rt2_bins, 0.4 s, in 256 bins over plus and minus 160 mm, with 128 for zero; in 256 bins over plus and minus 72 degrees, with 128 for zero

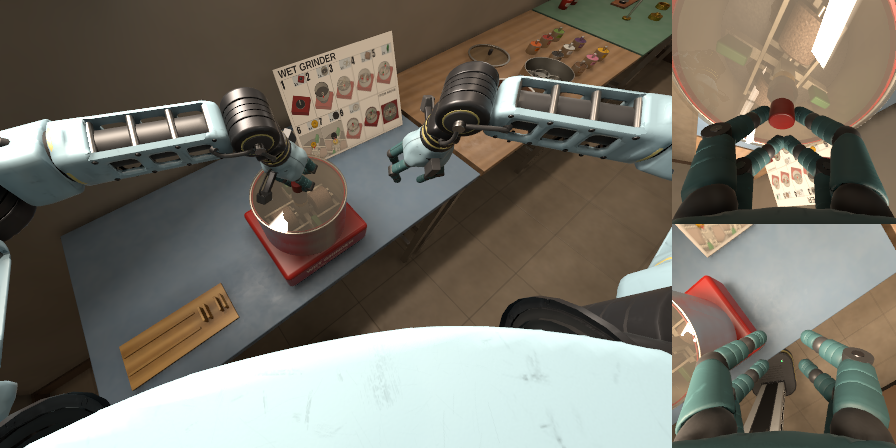R 448 -237 255, 30 0 -95, -16 -99 -5, 34, tips 18 -25 131, 19 25 131, -19 25 131, -19 -25 131. L 490 -1 236, 30 -22 -93, 54 84 -2, 20, tips 18 16 130, 19 -20 131, -19 -6 131, -19 5 130. Base. Camera 118 -14 678, 47 -9 -88, -19 -98 0

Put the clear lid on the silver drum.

0 128 128 128 128 128 128 176 128 128 128 128 128 128 128 128 128 128 128 128 138 157 161 129 128 128 131 128 145 129 128 108 129 128 104 130 128 152 130 128 128 128
